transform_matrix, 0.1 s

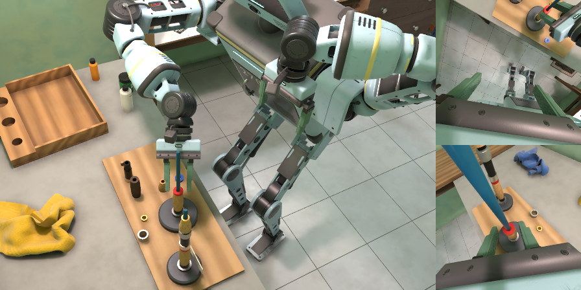R 522 106 142, 44 55 -71, 78 -63 0, 44. L 299 211 356, 0 0 -100, 0 -100 0, 110. Base. Camera 920 620 1061, -47 -46 -75, -75 66 7
right matrix: 0.443 0.779 0.444 0.522 0.551 -0.627 0.551 0.106 0.708 0.001 -0.707 0.142; gripper: 0.044
left matrix: 1.000 0.000 0.000 0.299 0.000 -1.000 0.000 0.211 0.000 0.000 -1.000 0.356; gripper: 0.110
base: 0.000 0.000 0.000

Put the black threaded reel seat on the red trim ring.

right matrix: 0.442 0.779 0.444 0.506 0.551 -0.627 0.551 0.081 0.708 0.000 -0.706 0.142
left matrix: 1.000 0.000 0.000 0.299 0.000 -1.000 0.000 0.210 0.000 0.000 -1.000 0.356
